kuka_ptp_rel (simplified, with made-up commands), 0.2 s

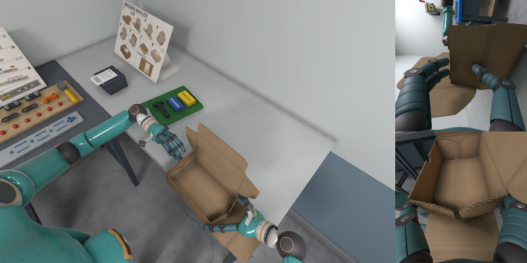R joints 48 53 -36 93 115 -63 29, 472 -101 41, -2 85 -53, 100 -2 -7, 126, tips 0 -89 138, 12 76 145, -12 74 144. L joints 38 42 -11 88 122 -74 -71, 478 123 121, 0 -99 -15, 1 15 -99, 42, tips 0 30 146, 12 -30 146, -12 -29 146. Torso joints 475. Base. Camera 240 -182 759, 44 41 -80, 70 -72 2

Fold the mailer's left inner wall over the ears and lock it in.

R: PTP_REL {A1 0.08, A2 0.09, A3 0.04, A4 0.20, A5 -0.04, A6 0.06, A7 0.16}
R: SET_thumb({thumb_x 0.0, thumb_y -2.8, thumb_z -1.8})
R: SET_index({index_x 0.0, index_y 1.8, index_z -0.2})
R: SET_middle({middle_x 0.0, middle_y 2.1, middle_z -0.6})
L: PTP_REL {A1 -2.22, A2 1.08, A3 -1.32, A4 1.49, A5 -0.78, A6 0.80, A7 -1.80}
L: GRIP(47.1)
